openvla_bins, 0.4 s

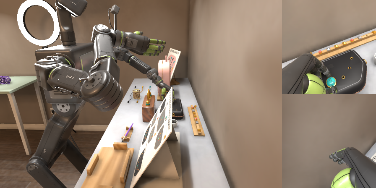R 46 -237 821, 56 -30 77, 78 50 -37, 96, tips 15 -12 123, 21 106 124, 4 106 125, -13 107 122, -28 104 102. L 183 55 1275, 1 100 -4, -99 2 13, 11, tips 15 -29 125, 15 -66 126, 7 -44 66, -10 -42 59, -22 -41 53. Base. Camera 577, -5 -94 -35

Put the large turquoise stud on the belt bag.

128 128 128 128 128 128 255 128 128 128 128 128 128 128 128 128 128 128 128 128 128 128 128 128 128 129 128 128 0 127 126 127 129 131 127 128 128 128 127 128 128 128 127 127 128 128 128
